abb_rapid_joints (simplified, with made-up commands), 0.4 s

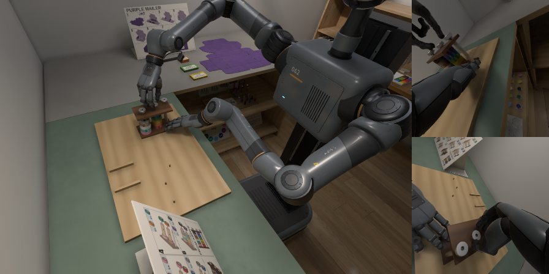R joints 100 98 -104 113 115 -41 -18, 562 -312 153, 0 -1 -100, 74 67 0, 31, tips 17 23 124, 26 70 125, 6 70 124, -13 40 66. L joints 58 14 -78 101 25 -65 56, 446 -220 5, 4 -4 -100, -69 72 -6, 28, tips 58 -103 74, 33 -143 96, 6 -153 101, -22 -144 97. Torso joints 574. Base. Camera 707 388 660, -34 -62 -71, -90 44 5
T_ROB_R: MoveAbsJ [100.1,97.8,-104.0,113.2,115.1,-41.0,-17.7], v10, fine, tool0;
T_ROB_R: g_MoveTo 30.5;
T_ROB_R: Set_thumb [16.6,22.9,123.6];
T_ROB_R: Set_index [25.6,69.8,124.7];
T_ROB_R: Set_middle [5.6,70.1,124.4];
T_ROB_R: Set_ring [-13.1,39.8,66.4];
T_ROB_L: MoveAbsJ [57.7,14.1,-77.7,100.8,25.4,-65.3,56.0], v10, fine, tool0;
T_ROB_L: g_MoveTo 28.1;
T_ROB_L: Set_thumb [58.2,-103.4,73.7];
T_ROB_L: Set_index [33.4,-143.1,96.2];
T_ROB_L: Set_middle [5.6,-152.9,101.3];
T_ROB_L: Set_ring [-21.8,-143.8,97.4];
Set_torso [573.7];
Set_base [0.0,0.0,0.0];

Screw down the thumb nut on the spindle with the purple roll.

T_ROB_R: MoveAbsJ [87.7,83.8,-87.3,87.7,140.6,-71.6,-74.1], v300, fine, tool0;
T_ROB_R: g_MoveTo 30.9;
T_ROB_R: Set_thumb [16.5,22.7,123.4];
T_ROB_R: Set_index [26.1,69.8,124.7];
T_ROB_R: Set_middle [5.6,70.5,124.5];
T_ROB_R: Set_ring [-13.3,39.8,66.6];
T_ROB_L: MoveAbsJ [58.4,13.3,-77.5,98.9,29.3,-66.6,54.7], v20, fine, tool0;
T_ROB_L: g_MoveTo 12.9;
T_ROB_L: Set_thumb [58.6,-103.1,73.9];
T_ROB_L: Set_index [33.2,-143.7,95.7];
T_ROB_L: Set_middle [5.6,-135.0,117.3];
T_ROB_L: Set_ring [-22.0,-143.6,97.4];
Set_base [0.0,0.1,0.0];
